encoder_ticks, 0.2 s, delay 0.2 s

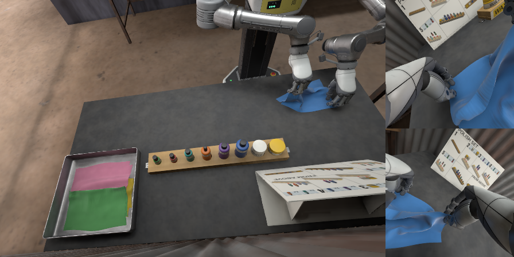R joints 90 52 -77 99 -117 73 -108, 659 -89 103, 2 0 -100, 100 0 2, 0, tips 17 42 134, 25 57 135, 6 59 136, -11 51 132. L joints 62 39 -62 109 39 -87 76, 680 81 17, -3 0 -100, -100 0 3, 11, tips 16 -36 135, 24 -63 135, 6 -64 135, -11 -65 132. Torso joints 631. Base. Camera 1161 -485 759, -50 -7 -86, 8 99 -12
3075,2635,1174,3175,719,2880,821,0,17,42,134,25,57,135,6,59,136,-11,51,132,2756,2496,1343,3285,2493,1055,2910,11,16,-36,135,24,-63,135,6,-64,135,-11,-65,132,631,0,0,2048

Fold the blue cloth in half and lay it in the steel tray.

3075,2635,1174,3174,719,2880,820,0,19,58,128,23,48,132,6,53,133,-11,51,132,2764,2486,1344,3245,2497,1075,2890,13,17,-37,135,25,-66,136,6,-66,136,-11,-65,132,630,0,0,2048
